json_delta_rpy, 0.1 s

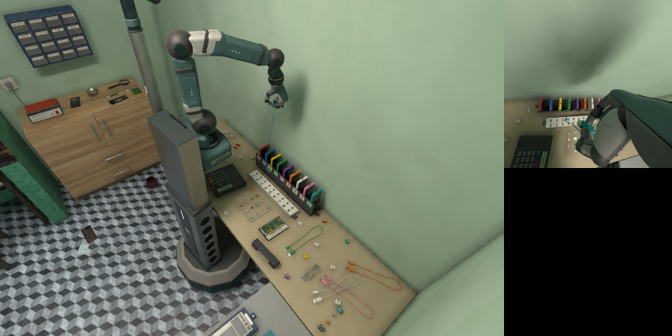R 338 -146 557, -29 38 -88, 60 -64 -48, 1, tips 18 33 107, 19 53 107, 7 45 63. Base. Camera -452 -838 1249, 48 49 -73, 73 -69 1

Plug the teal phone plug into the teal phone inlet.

{"arm": {"grip": 0.00}}
